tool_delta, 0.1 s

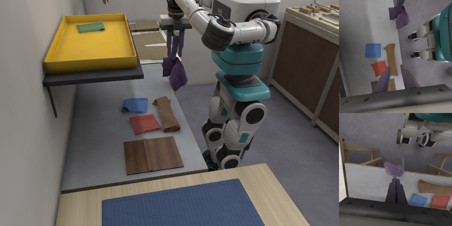R 29 579 1414, -13 99 -3, 20 0 -98, 2. L 29 442 1113, -1 100 7, 98 0 20, 36. Base. Camera 756, 1 56 83, 100 -1 0

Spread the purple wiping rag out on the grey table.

R496500514500498500498 L500500500 B500500500
